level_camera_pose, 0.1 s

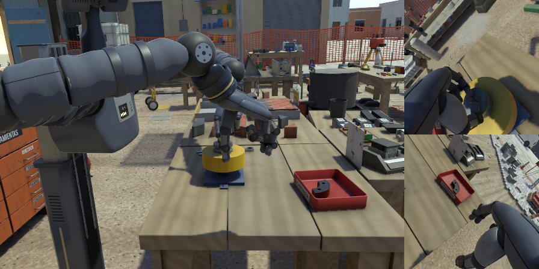R 78 221 604, 0 100 0, 93 0 36, 74, tips 15 3 125, 23 91 125, 7 92 125, -10 40 66, -21 39 60. L 49 299 909, 0 100 -1, 27 1 96, 6, tips 21 -31 107, 18 -60 109, 7 -45 63, -11 -43 56, -22 -42 51. Base. Camera 415, -1 29 96, 100 5 0
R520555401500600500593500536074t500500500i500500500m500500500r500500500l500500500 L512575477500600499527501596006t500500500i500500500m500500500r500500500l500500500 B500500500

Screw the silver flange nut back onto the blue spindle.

L512575477500600499527501596001t496488494i502512493l500499499
